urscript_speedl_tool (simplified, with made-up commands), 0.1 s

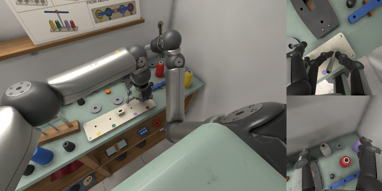R 59 380 636, -18 58 79, 97 0 23, 126, tips 0 -75 145, 23 74 147, 0 74 147, -23 74 147. L -4 540 409, 3 97 26, 99 0 -10, 1, tips 0 10 144, 23 -77 145, 0 -9 146, -23 -77 145. Base. Camera 589, 0 78 62, 100 0 0

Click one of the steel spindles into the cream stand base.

right: speedl(in_tool([0.000, 0.000, 0.000, 0.00, 0.00, 0.00]), a=5)
right: rq_move(0)
right: set_thumb([0.000, 0.000, 0.000])
right: set_index([0.000, 0.000, 0.000])
right: set_middle([0.000, 0.000, 0.000])
right: set_ring([0.000, 0.000, 0.000])
left: speedl(in_tool([0.001, -0.001, -0.006, 0.00, 0.00, 0.00]), a=5)
left: rq_move(255)
left: set_thumb([0.000, 0.000, 0.000])
left: set_index([0.000, 0.000, 0.000])
left: set_middle([0.000, 0.000, 0.000])
left: set_ring([0.000, 0.000, 0.000])
set_base([0.000, 0.000, 0.00])
